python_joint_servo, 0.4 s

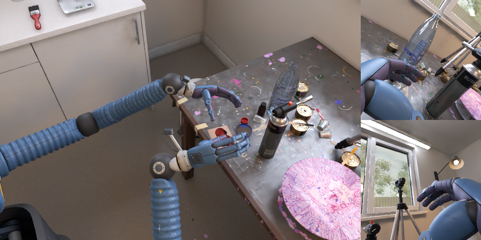R joints 105 34 -50 106 -20 -77 104, 972 -204 274, 99 7 -13, 14 -67 73, 97, tips 15 -15 142, 23 97 143, 6 97 142, -10 98 137. L joints 102 16 -36 72 62 -50 74, 1083 -22 154, 15 -96 -24, -98 -17 4, 116, tips 15 27 139, 23 -111 142, 6 -111 142, -11 -112 137. Torso joints 18. Camera 573 -611 1033, 30 56 -78, 88 -48 -1
right.servo_j([1.828, 0.592, -0.867, 1.849, -0.347, -1.353, 1.813])
right.gripper.move(0.097)
right.move_thumb(0.015, -0.015, 0.142)
right.move_index(0.023, 0.097, 0.143)
right.move_middle(0.006, 0.097, 0.142)
right.move_ring(-0.010, 0.098, 0.137)
left.servo_j([1.787, 0.273, -0.624, 1.250, 1.087, -0.877, 1.298])
left.gripper.move(0.116)
left.move_thumb(0.015, 0.027, 0.139)
left.move_index(0.023, -0.111, 0.142)
left.move_middle(0.006, -0.111, 0.142)
left.move_ring(-0.011, -0.112, 0.137)
torso.move(0.018)

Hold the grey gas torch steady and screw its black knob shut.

right.servo_j([1.847, 0.499, -0.925, 1.635, -0.539, -1.252, 1.924])
left.servo_j([1.864, 0.083, -0.581, 0.856, 1.290, -0.735, 0.932])
